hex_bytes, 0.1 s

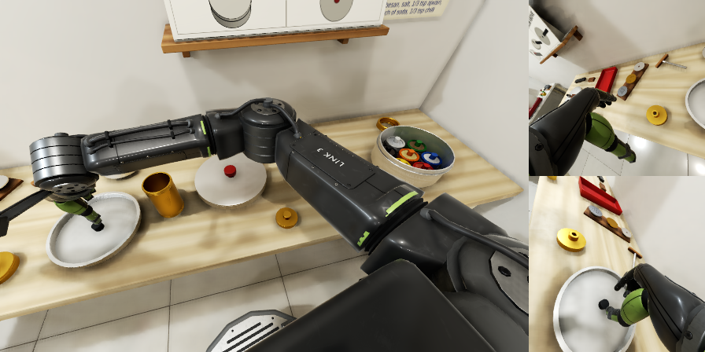R -383 403 238, -4 100 1, -91 -4 41, 21, tips 15 22 124, 15 72 126, 7 43 74, -10 40 66, -21 39 60. L -538 256 64, -2 100 2, 80 3 -60, 96, tips 15 12 123, 21 -106 124, 4 -106 125, -13 -107 122, -28 -104 102. Base. Camera 452, 0 75 66, 100 0 0

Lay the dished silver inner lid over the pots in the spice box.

800800800800800800C84800800800800800800800800800800800800800800800800800800800800800000800800800800800800800800800800800800800800800800800800
